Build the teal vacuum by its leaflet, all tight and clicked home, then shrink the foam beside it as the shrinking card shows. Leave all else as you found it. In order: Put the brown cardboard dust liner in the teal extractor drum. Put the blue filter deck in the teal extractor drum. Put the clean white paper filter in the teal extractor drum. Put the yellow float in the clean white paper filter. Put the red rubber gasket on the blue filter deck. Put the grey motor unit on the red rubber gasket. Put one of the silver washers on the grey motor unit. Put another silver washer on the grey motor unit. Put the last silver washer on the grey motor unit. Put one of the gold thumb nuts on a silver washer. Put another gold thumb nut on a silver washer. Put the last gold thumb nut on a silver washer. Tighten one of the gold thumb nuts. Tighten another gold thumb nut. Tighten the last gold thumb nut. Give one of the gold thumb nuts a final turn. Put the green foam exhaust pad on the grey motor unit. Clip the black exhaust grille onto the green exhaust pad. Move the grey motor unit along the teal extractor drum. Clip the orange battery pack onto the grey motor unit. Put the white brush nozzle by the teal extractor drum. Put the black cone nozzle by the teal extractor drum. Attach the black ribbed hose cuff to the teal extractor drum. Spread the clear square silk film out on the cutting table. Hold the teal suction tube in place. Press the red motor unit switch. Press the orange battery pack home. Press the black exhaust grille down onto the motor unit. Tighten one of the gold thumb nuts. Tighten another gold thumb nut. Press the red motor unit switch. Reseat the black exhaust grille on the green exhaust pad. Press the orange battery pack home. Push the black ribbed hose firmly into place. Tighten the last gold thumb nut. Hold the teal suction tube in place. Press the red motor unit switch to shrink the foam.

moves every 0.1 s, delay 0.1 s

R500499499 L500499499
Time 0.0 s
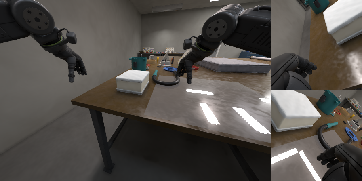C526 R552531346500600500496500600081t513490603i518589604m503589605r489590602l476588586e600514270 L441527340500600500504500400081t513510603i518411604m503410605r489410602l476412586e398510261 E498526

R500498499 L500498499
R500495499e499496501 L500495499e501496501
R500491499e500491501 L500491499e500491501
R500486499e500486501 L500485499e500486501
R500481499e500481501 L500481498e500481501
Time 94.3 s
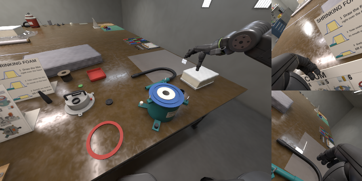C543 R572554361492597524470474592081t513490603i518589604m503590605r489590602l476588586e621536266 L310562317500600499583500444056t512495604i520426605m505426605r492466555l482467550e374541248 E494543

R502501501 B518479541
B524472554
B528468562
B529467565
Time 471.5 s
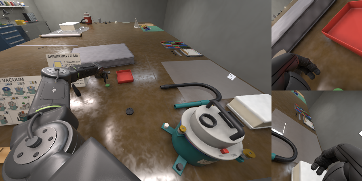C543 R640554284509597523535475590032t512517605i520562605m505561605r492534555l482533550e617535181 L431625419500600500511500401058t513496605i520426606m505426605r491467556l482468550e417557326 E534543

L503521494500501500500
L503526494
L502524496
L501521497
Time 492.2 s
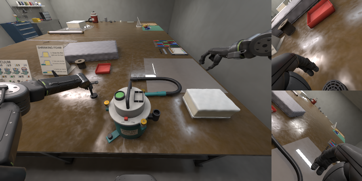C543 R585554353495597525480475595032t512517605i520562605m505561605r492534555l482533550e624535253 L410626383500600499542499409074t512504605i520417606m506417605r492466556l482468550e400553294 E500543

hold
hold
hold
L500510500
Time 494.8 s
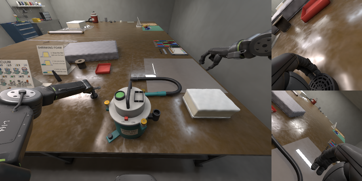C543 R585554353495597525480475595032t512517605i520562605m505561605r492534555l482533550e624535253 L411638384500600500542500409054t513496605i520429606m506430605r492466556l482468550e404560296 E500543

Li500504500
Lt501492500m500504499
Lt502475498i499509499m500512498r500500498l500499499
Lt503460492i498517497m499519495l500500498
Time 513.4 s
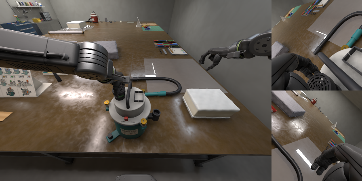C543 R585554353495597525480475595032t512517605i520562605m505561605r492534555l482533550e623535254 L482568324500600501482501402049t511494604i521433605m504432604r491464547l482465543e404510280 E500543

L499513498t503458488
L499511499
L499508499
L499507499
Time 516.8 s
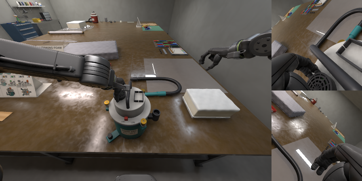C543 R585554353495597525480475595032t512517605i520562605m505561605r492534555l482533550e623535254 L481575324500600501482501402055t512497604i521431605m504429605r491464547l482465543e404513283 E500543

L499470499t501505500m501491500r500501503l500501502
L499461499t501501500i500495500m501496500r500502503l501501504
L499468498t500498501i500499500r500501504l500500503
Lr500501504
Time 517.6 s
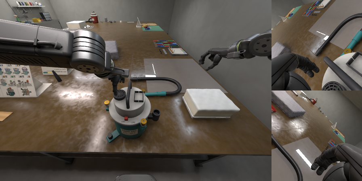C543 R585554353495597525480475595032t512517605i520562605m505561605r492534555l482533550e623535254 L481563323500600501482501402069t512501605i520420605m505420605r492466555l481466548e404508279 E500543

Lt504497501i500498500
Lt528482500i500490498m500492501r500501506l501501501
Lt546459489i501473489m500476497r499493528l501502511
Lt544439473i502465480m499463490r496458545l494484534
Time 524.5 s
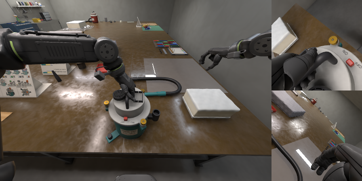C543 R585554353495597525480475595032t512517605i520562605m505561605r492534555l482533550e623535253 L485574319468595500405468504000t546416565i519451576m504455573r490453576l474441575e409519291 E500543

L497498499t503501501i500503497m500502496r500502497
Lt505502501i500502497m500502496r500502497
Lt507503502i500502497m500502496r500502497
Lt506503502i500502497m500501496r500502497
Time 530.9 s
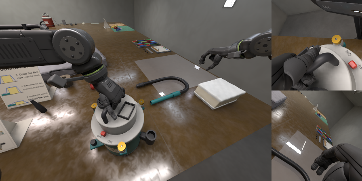C543 R585554353495597525480475595032t512517605i520562605m505561605r492534555l482533550e623535253 L474566299470595510409468527000t554419567i519462559m504460555r490459557l475453570e397518280 E500543

hold
hold
hold
Li500500497
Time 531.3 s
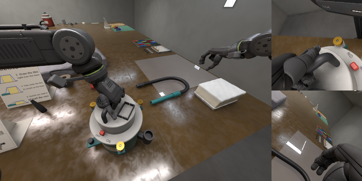C543 R586554352495597525480475595032t512517605i520562605m505561605r492534555l482533550e624535253 L474566299470595510409468527000t553419566i519462558m504460555r490459557l475454570e397518280 E500543

Lr500500497
Lm500500497
hold
Ll500501499
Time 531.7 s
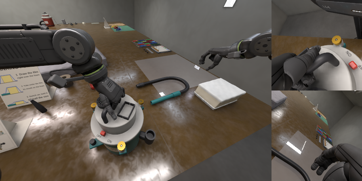C543 R586554353495597525480475595032t512517605i520562605m505561605r492534555l482533550e624535253 L474566299470595510409468527000t553419567i519462558m504460555r490459557l475454570e397518280 E500543

hold
hold
hold
hold
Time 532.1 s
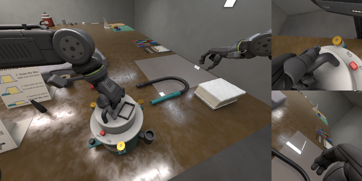C543 R585554353495597525480475595032t512517605i520562605m505561605r492534555l482533550e624535253 L474566299470595510409468527000t553419567i519462558m504460554r490459557l475454570e397518280 E500543

Li500500497
Ll500501499
hold
hold
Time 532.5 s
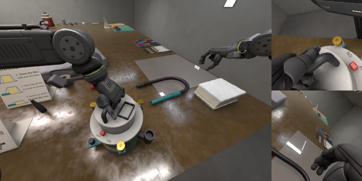C543 R585554353495597525480475595032t512517605i520562605m505561605r492534555l482533550e624535253 L474566299470595510409468527000t553419567i519462558m504460554r490459557l475455570e397518280 E500543

hold
hold
hold
hold
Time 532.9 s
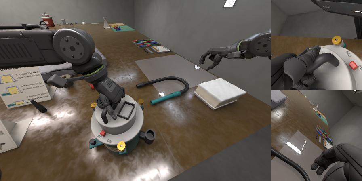C543 R585554353495597525480475595032t512517605i520562605m505561605r492534555l482533550e624535253 L474566299470595510409468527000t553419567i519462558m504460554r490459557l475455570e397518280 E500543

hold
hold
L501498497
L501505497
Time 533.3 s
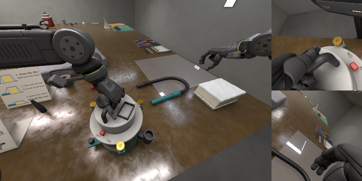C543 R586554353495597525480475595032t512517605i520562605m505561605r492534555l482533550e624535253 L474566299470595510409468527000t553419567i519462558m504460554r490460557l475455570e397518280 E500543

L501510497
L501509498l500501499
L500506497
L500503498
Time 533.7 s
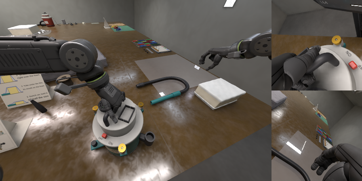C543 R585554353495597525480475595032t512517605i520562605m505561605r492534555l482533550e624535253 L474572299470595509409468527000t554419567i519462558m504460554r490459557l475455569e397521281 E500543

L499501499501500497500
L498499500500500496500
L497498500
L497498501499500496500i500500497m500499497r500500497l500501499
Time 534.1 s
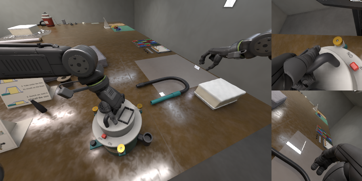C543 R586554353495597525480475595032t512517605i520562605m505561605r492534555l482533550e624535253 L474575299471595509409470527000t554419566i519462558m504460554r490460556l475455569e396523281 E500543

L499498500
Li500500497l500501499
Li500500497m500499497r500500497l500501499
Li500500497
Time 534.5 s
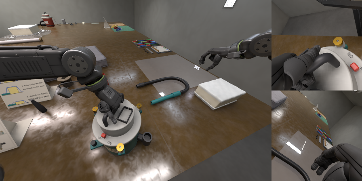C543 R586554353495597525480475595032t512517605i520562605m505561605r492534555l482533550e624535253 L473576300473596507408472527000t554419566i519463557m504460553r490460555l475456568e395525281 E500543

Li500500497l500501499
Li500500497m500499497l500501499
L500501498500500501500i500500501m500500501r500500501
L500500498i500494515m500498518r500498514l500497503
L500498497500500500500i500478529m500484534r499483530l498490508
Li501470528m500472536r499477529l499490507
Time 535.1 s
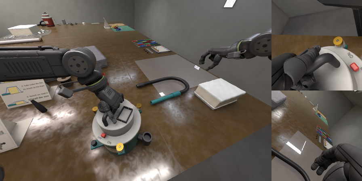C543 R586554353495597525480475595032t512517605i520562605m505561605r492534555l482533550e624535253 L473576301473596507408472527000t553419567i519464559m504462556r490461558l475456568e395525281 E500543

Li501469518m500468524r499476519l499491505
Li501485506m500483509r499488506l499493502
Li501493501m500486505r500493503
Lm500485505r500497501l499496500
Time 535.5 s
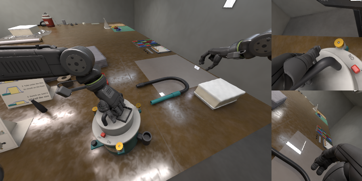C543 R586554353495597525480475595032t512517605i520562605m505561605r492534555l482533550e624535254 L473575301474596507408473527000t554419567i519432589m504442590r489437588l474444576e394525281 E500543

Li500500499m500484505l500499500
Li500501500m500482504
Lm500480503l500501500
Lm499479502l500501500
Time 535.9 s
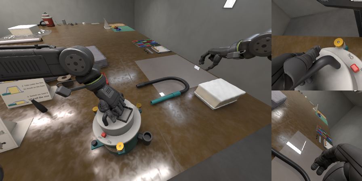C543 R586554353495597525480475595032t512517605i520562605m505561605r492534555l482533550e624535254 L473575301475596507407474527000t554419567i520431588m504439592r489434589l473441576e394525281 E500543

Lm499477502
Lm499476501
Lm500477500
Lt501501500m500476500
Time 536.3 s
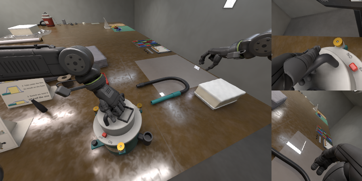C543 R586554353495597525480475595032t512517605i520562605m505561605r492534555l482533550e625535254 L473575301475597507407474527000t553419567i520432588m504434593r489434589l473442576e394525281 E500543

hold
Lm500476499
Lt503503501m500476499
Lt503503502m500476499l501495499
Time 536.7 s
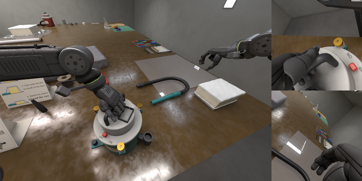C543 R586554353495597525480475595032t512517605i520562605m505561605r492534555l482533550e625535254 L473575301475596507407474526000t552418566i520432588m504433593r489434589l473442576e394525281 E500543

Ll502489501
Ll502489501
Ll501489500
Ll500489499
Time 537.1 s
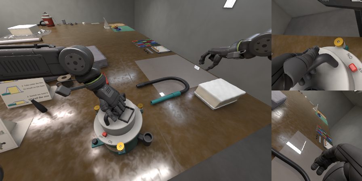C543 R586554353495597525480475595032t512517605i520562605m505561605r492534555l482533550e624535253 L473575301475596507407474526000t551418566i520432588m504431593r489434589l475431577e394525281 E500543

Ll499489498
Ll499496501
Ll499500503
Lm500479499l499501503
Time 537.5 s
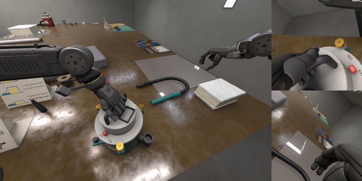C543 R586554353495597525480475595032t512517605i520562605m505561605r492534555l482533550e624535253 L473575301475596507407474526000t552418566i520432588m503428593r489434589l474421577e394525281 E500543

Ll499499502
Ll499498502
hold
hold
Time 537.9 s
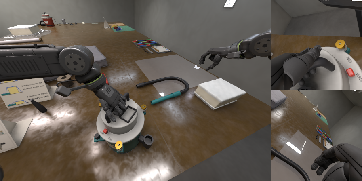C543 R586554353495597525480475595032t512517605i520562605m505561605r492534555l482533550e624535253 L473575301475596507407474525000t554420567i520432588m501425594r489434589l473419580e394525280 E500543

hold
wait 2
L502501496e504496502
L501498496
L503495496
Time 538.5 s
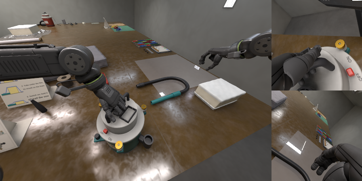C543 R586554353495597525480475595032t512517605i520562605m505561605r492534555l482533550e624535253 L473574301474596507407473526000t554420567i520432588m501425594r489434589l473418580e394525280 E500543

L505494495l500495500
L508497495
L509500496l500495499
L511500495l499495499
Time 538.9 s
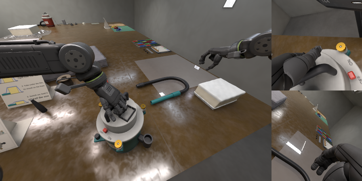C543 R586554353495597525480475595032t512517605i520562605m505561605r492534555l482533550e624535253 L473573301473596507408472526000t555421568i520432588m503418593r489434589l473414580e395523281 E500543

L513500494l499495499
L514500493
L515500493l500496498
Ll500496498
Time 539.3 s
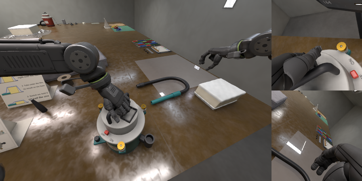C543 R586554353495597525480475595032t512517605i520562605m505561605r492534555l482533550e624535253 L477573300473596508408472527000t555421568i520432588m505422593r489434589l472409579e398522283 E500543

Ll500496498
Ll499497499
L504501499l499497499
Ll499497498
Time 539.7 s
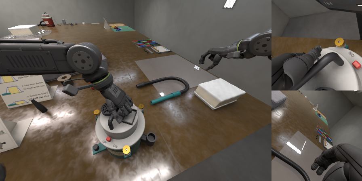C543 R586554353495597525480475595032t512517605i520562605m505561605r492534555l482533550e624535254 L478573299473596507408472527000t555421568i520432588m505420593r489434589l472404577e399522284 E500543

Ll499498499
Ll499500501
Ll499502503
L496501498l499501502
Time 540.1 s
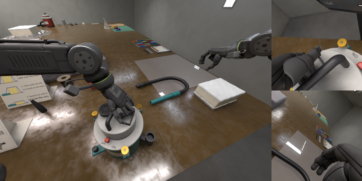C543 R585554353495597525480475595032t512517605i520562605m505561605r492534555l482533550e623535254 L479573299473596507408472527000t555421568i520432588m504409592r489434589l470402577e399521284 E500543

hold
Ll499499499
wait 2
L501500498
L503500496
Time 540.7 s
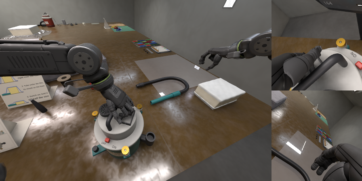C543 R585554353495597525480475595032t512517605i520562605m505561605r492534555l482533550e623535254 L478573299473596507408472527000t555421568i520432588m504409592r489434589l469402577e398522284 E500543

hold
hold
hold
hold
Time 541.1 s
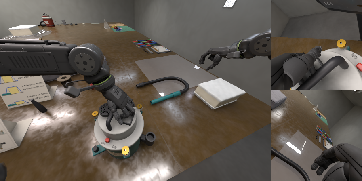C543 R585554353495597525480475595032t512517605i520562605m505561605r492534555l482533550e623535254 L479573298473596507408472527000t555421568i520432588m504409592r489434589l469402577e399521284 E500543

hold
hold
L500499499
hold
L500499499
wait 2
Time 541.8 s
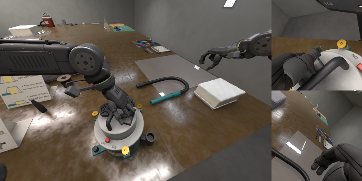C543 R585554353495597525480475595032t512517605i520562605m505561605r492534555l482533550e623535254 L480573298473596507408472527000t555421568i520432588m504409592r489434589l469402577e399521285 E500543

L500494498
L501488498
L501482498e503491497
L501479498e503490496
L500473498e503489495
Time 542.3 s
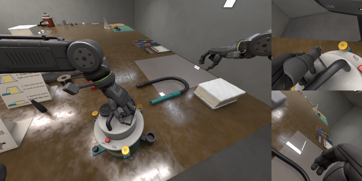C543 R585554353495597525480475595032t512517605i520562605m505561605r492534555l482533550e623535254 L480570298473596507408472527000t555421568i520432588m504409592r489434589l469402577e400520284 E500543

L500470498e503489495
L499477498
L499488498
L499496499
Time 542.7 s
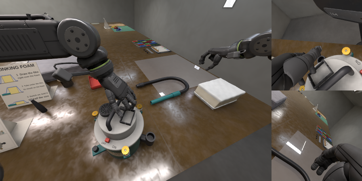C543 R585554353495597525480475595032t512517605i520562605m505561605r492534555l482533550e623535254 L480560298473596507408472527000t555421568i520432588m504409592r489434589l469401577e401516282 E500543

hold
hold
hold
Lt502502501i500499502l500501501
Lt509518512i500495510m500500503r500504499l500501502
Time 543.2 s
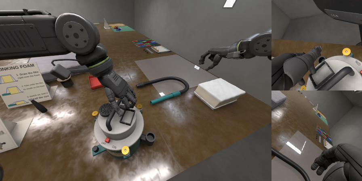C543 R585554353495597525480475595032t512517605i520562605m505561605r492534555l482533550e623535254 L480560298473596507408472527000t555421568i520432588m504409592r489434589l469401577e401516282 E500543

Lt505544527i500487515m501500507r501517492l501514509
Lt482567535i500485514m501504510r502528479l507548508
Lt453573525i500488507m501502510r502526471l512563483
Lt454550511r502515476l510547466
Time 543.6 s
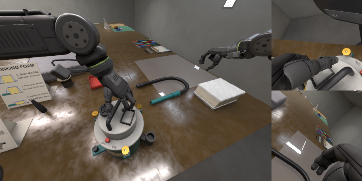C543 R585554353495597525480475595032t512517605i520562605m505561605r492534555l482533550e623535254 L480560298473596507408472527046t554471599i520415605m505409601r490457575l473434589e401516282 E500543

Lt470528499i500497499l508519466
Lt488510497r501502495l504502484
Ll502500494
L491491503501498499500t498491501i500505500m500506500r500500499l501500498
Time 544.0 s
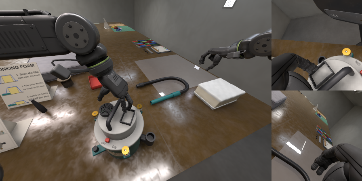C543 R585554353495597525480475595032t512517605i520562605m505561605r492534555l482533550e623535254 L480560298473596507408472527081t515509604i520413605m505410605r492466557l481468552e401516282 E500543

L477477510501493498500t499485501i500511500m500512500e485498483
L461473518501487496500t499491501m500512500e475500472
L448482525502483495500t499494500i500506499m500511500e468505465
L440494529502481494500t500497500i500500499m500505500e466513465
